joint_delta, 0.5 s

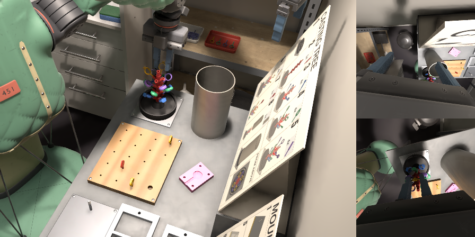R joints 146 -6 -112 107 -38 66 160, 456 264 148, 3 -14 -99, 96 28 -1, 22. L joints 144 53 -124 94 120 -100 34, 721 416 321, 0 0 -100, 0 -100 0, 110. Torso joints 461. Camera 950 -413 899, -35 55 -76, 81 58 5

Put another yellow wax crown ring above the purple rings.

R505503504495504508497506
